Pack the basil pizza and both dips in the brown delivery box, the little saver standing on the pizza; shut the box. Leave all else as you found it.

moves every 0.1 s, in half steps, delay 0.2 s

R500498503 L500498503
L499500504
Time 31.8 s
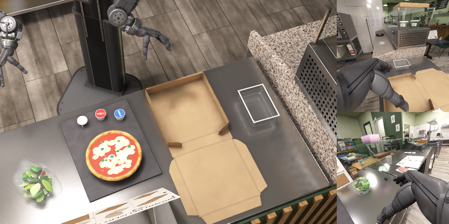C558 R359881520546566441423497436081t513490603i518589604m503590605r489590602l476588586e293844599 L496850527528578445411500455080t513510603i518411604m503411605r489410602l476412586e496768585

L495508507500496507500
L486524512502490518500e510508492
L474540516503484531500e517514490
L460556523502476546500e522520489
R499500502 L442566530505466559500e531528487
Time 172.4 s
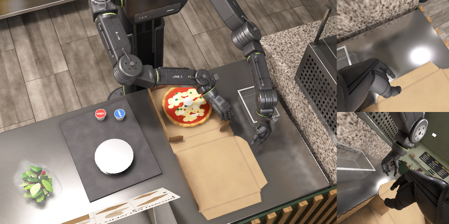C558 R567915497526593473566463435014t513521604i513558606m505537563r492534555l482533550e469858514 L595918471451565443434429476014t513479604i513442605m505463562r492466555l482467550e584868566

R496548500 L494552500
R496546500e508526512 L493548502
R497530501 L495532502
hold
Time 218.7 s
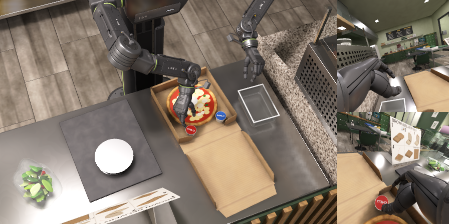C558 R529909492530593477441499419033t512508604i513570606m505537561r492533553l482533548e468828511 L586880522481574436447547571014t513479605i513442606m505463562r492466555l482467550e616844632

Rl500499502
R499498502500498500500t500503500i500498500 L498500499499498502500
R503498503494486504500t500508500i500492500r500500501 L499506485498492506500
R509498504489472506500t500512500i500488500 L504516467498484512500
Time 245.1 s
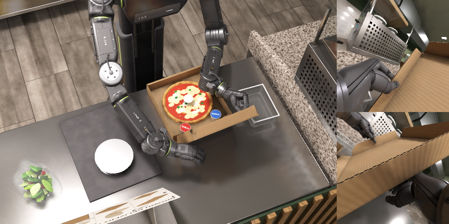C558 R537914452552585494585447491012t513527605i518552606m504552605r490552603l477554592e455865512 L581895491527524407408534482000t514467603i514456606m505462552r491464547l482465543e561908600

Lt499495498i501506498
Lt500501500i500499500
hold
Lt500502500i500499500
Lt500502500i500499500
Lt499506500i499494499m500500501r500501501l500501501
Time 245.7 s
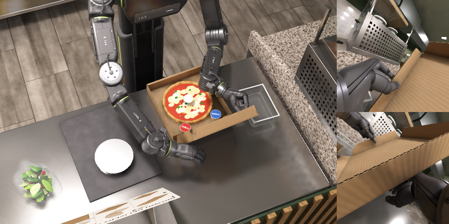C558 R537914452552585494585447491012t513527605i518552606m504552605r490552603l477554592e455865512 L581895491527524407408534482000t514469604i514454606m505462552r491464547l482465543e561908600

Lt499512500i499486498m500500502
Lt499511501i499487499m500501506r500501504l501502504
Lt499506501i499492500m500501507
Lm500500505r500501506l501501505
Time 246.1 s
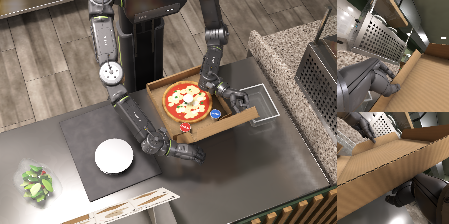C558 R537914452552585494585447491012t513527605i518552606m504552605r490552603l477554592e455864512 L581895491527524407408535482010t513476604i513446605m505462554r491465548l481465543e561908601

Lm500500502
Li500501500m500500502r500501504l500500503
Lr500500502
hold
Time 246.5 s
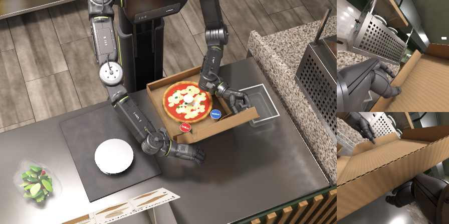C558 R537914452552585494585447491012t513527605i518552606m504552605r490552603l477554592e455864512 L581895491527524407408535482016t513480605i512440605m505463559r491466554l482467549e561908601

Lm500500502
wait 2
L486494531t500499500i500502500
L473488560501504496500e507510548
R498496506 L462488577504514491500i500501500e522508572
L460490577507524481500e538500581
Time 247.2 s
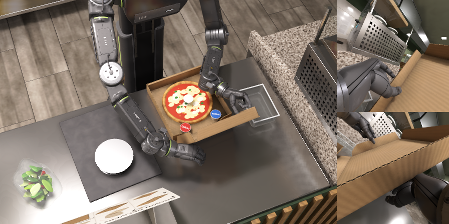C558 R537914452552585494585447491012t513527605i518552606m504552605r490552603l477554592e455864512 L581895493527524407408535482015t513480605i512441605m506463562r491466555l482467550e561908602

L462496565507530475500e548490581
L467498554508534473500e556482573
L468500545508534473500e561474564
L468500544510536474500e563470560
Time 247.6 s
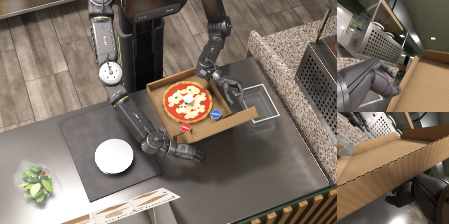C558 R537914453552585494585447491012t513527605i518552606m504552605r490552603l477554592e454864512 L574893505519526405410543494014t513479605i512442605m506463562r491466555l482467550e567909616

L468502544511536472500e562464556
L470502544511536472500e562460551
L469500542508536473500e562454545
L469500542510536474500
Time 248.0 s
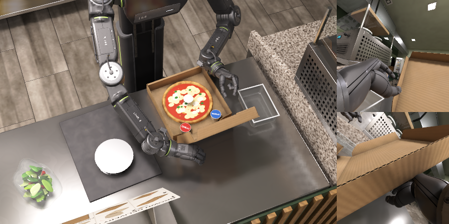C558 R537914452552585494584447491012t513527605i518552606m504552605r490552603l477554592e455865512 L568894513503530405419557516014t513479605i512442605m506463562r491466555l482467550e577904627

L467500541510536474500
R499498504 L466502543511536472500
L465502542511536472500
L461504541510536474500
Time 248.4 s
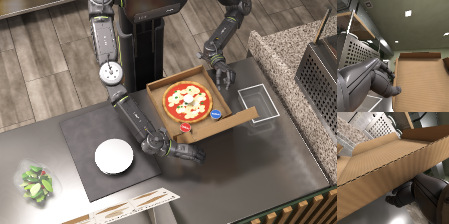C558 R537914453552585494584447491012t513527605i518552606m504552605r490552603l477554592e455865512 L562894520488537408435568535014t513479605i512442605m506463562r491466555l482467550e588895635

L458504542510536474500
L455508540508536473500
L452510542508536473500
L448512540510536474500
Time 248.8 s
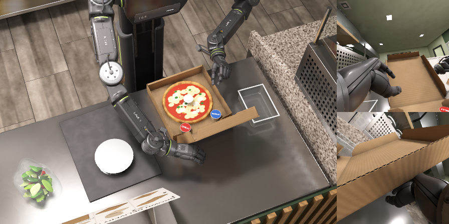C558 R537914453552585494584447491012t513527605i518552606m504552605r490552603l477554592e455865512 L555895528475545414457574552014t513479605i512442605m506463562r491466555l482467550e596886640

L444514541511536472500
L437516540511536472500
L430520542510536474500e520478486
L426522542510536474500
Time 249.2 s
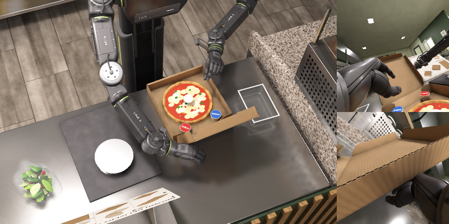C558 R537914453552585494584447491012t513527605i518552606m504552605r490552603l477554592e455865512 L546898535466555424482576563014t513479605i512442605m506463562r491466555l482467550e601879642

L424524542510536474500
L422526541511536472500
L420526542511536472500
L420526542511536472500
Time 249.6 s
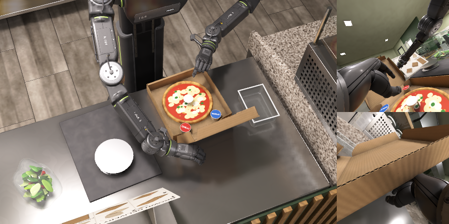C558 R537914453552585494584447491012t513527605i518552606m504552605r490552603l477554592e455865512 L533902542461566435509572568014t513479605i512442605m506463562r491466555l482467550e603876639

L420526542510536474500
L420528540512536475500
L421538538512536475500
L427550534509534476500
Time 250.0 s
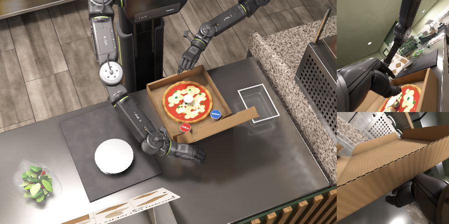C558 R537914453552585494585447491012t513527605i518552606m504552605r490552603l477554592e455865512 L519907550461576448535565568014t513479605i512442605m506463562r491466555l482467550e605877631

L440566522507524481500e480530441
L458576510e472536466
L479566494
L492550486
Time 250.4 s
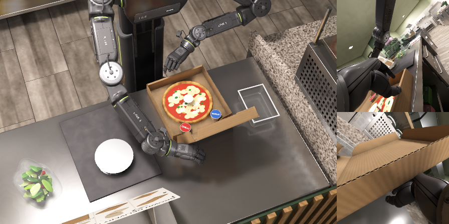C558 R537914453552585494585447491012t513527605i518552606m504552605r490552603l477554592e455864512 L506916556463584459555555563014t513479605i512442605m506463562r491466555l482467550e603882620

L500528489
L500510494
hold
hold
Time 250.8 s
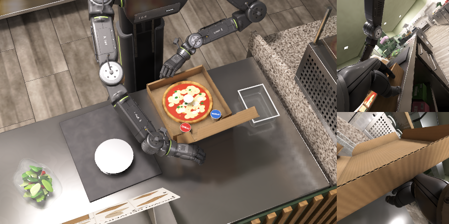C558 R537914453552585494585447491012t513527605i518552606m504552605r490552603l477554592e455864512 L504926554464585461557553562014t513479605i513442605m506463562r491466555l482467550e599886618

hold
R488498521 L501500496
R475498542 L502500494
R463498557 L501500492
